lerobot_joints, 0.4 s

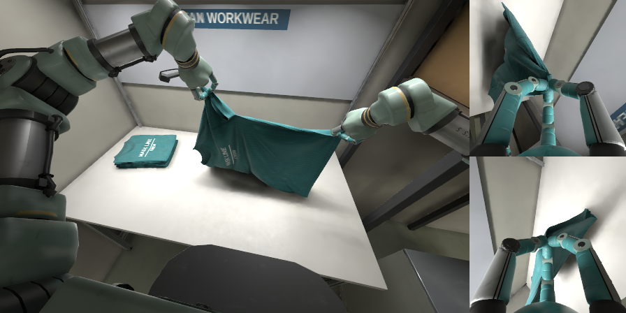R joints 87 50 -73 104 -149 97 41, 633 -275 406, 62 0 -78, -74 31 -59, 2, tips 0 -9 143, 8 4 143, -7 4 143. L joints 110 41 -86 98 -137 101 76, 632 219 520, 62 1 -78, 50 76 40, 1, tips 0 9 143, 7 -4 142, -7 -4 142. Torso joints 503. Base. Camera 108 15 742, 70 14 -70, 19 -98 0
{"right_j1.pos": 86.6, "right_j2.pos": 49.6, "right_j3.pos": -72.7, "right_j4.pos": 104.0, "right_j5.pos": -148.8, "right_j6.pos": 97.1, "right_j7.pos": 41.2, "right_grip.pos": 1, "right_thumb_x.pos": 0.0, "right_thumb_y.pos": -9.4, "right_thumb_z.pos": 143.2, "right_index_x.pos": 7.7, "right_index_y.pos": 4.4, "right_index_z.pos": 142.6, "right_middle_x.pos": -7.0, "right_middle_y.pos": 4.0, "right_middle_z.pos": 142.7, "left_j1.pos": 109.5, "left_j2.pos": 40.9, "left_j3.pos": -85.7, "left_j4.pos": 97.6, "left_j5.pos": -137.0, "left_j6.pos": 101.1, "left_j7.pos": 75.7, "left_grip.pos": 1, "left_thumb_x.pos": 0.0, "left_thumb_y.pos": 9.4, "left_thumb_z.pos": 142.7, "left_index_x.pos": 7.2, "left_index_y.pos": -4.0, "left_index_z.pos": 141.8, "left_middle_x.pos": -7.4, "left_middle_y.pos": -3.5, "left_middle_z.pos": 142.3, "t1.pos": 503.3, "forward.pos": 0.0, "left.pos": 0.0, "turn_left.pos": 0.0}

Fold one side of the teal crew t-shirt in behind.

{"right_j1.pos": 84.4, "right_j2.pos": 53.8, "right_j3.pos": -75.0, "right_j4.pos": 113.6, "right_j5.pos": -145.7, "right_j6.pos": 103.7, "right_j7.pos": 43.5, "right_grip.pos": 17, "right_thumb_x.pos": 0.0, "right_thumb_y.pos": 12.4, "right_thumb_z.pos": 127.7, "right_index_x.pos": -20.2, "right_index_y.pos": -11.7, "right_index_z.pos": 117.6, "right_middle_x.pos": 21.0, "right_middle_y.pos": -11.8, "right_middle_z.pos": 118.3, "left_j1.pos": 108.2, "left_j2.pos": 45.1, "left_j3.pos": -86.4, "left_j4.pos": 108.6, "left_j5.pos": -132.5, "left_j6.pos": 107.9, "left_j7.pos": 79.0, "left_grip.pos": 16, "left_thumb_x.pos": 0.0, "left_thumb_y.pos": -12.5, "left_thumb_z.pos": 127.7, "left_index_x.pos": -19.0, "left_index_y.pos": 11.5, "left_index_z.pos": 118.4, "left_middle_x.pos": 20.1, "left_middle_y.pos": 11.6, "left_middle_z.pos": 118.0, "t1.pos": 503.3, "forward.pos": 0.2, "left.pos": 0.0, "turn_left.pos": 0.0}
